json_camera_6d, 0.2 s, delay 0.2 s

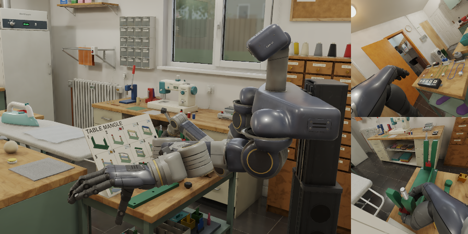R -87 144 1832, -69 66 32, 42 1 91, 26, tips 17 25 124, 24 67 125, 6 66 125, -10 43 56, -22 41 51. L -169 195 759, -59 81 3, 77 55 32, 96, tips 15 12 123, 21 -106 124, 4 -106 125, -13 -107 122, -28 -104 102. Base. Camera 644, 3 -97 -22
{"right": {"position": [-0.087, 0.144, 1.832], "rotation": [-0.591, -0.755, 0.284, 0.425, 0.008, 0.905], "gripper": 0.026, "thumb": [0.017, 0.025, 0.124], "index": [0.024, 0.067, 0.125], "middle": [0.006, 0.066, 0.125], "ring": [-0.010, 0.043, 0.056], "little": [-0.022, 0.041, 0.051]}, "left": {"position": [-0.169, 0.195, 0.759], "rotation": [-0.245, -0.216, 0.945, 0.770, 0.549, 0.325], "gripper": 0.096, "thumb": [0.015, 0.012, 0.123], "index": [0.021, -0.106, 0.124], "middle": [0.004, -0.106, 0.125], "ring": [-0.013, -0.107, 0.122], "little": [-0.028, -0.104, 0.102]}, "base": [0.000, 0.000, 0.000]}

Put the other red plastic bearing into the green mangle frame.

{"right": {"position": [-0.087, 0.178, 1.840], "rotation": [-0.595, -0.752, 0.284, 0.425, 0.006, 0.905], "gripper": 0.011, "thumb": [0.015, 0.038, 0.121], "index": [0.023, 0.061, 0.124], "middle": [0.006, 0.064, 0.124], "ring": [-0.011, 0.042, 0.056], "little": [-0.021, 0.041, 0.051]}, "left": {"position": [-0.169, 0.195, 0.758], "rotation": [-0.245, -0.217, 0.945, 0.770, 0.549, 0.325], "gripper": 0.096, "thumb": [0.015, 0.012, 0.123], "index": [0.021, -0.106, 0.124], "middle": [0.004, -0.106, 0.125], "ring": [-0.013, -0.107, 0.122], "little": [-0.028, -0.104, 0.102]}, "base": [0.000, 0.000, 0.000]}
